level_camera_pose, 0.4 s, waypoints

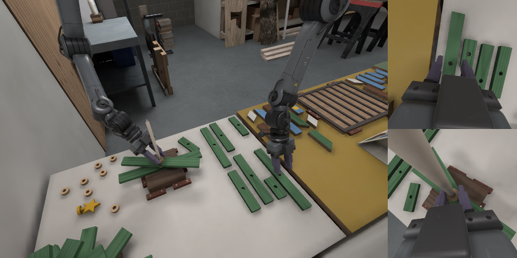R -177 583 427, 63 72 -30, -43 0 -90, 30. L 322 629 391, 18 87 -46, -93 0 -38, 46. Base. Camera 696, -4 70 71, 100 6 0
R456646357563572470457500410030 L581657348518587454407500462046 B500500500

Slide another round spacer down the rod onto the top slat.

R456646357563572470456500410047
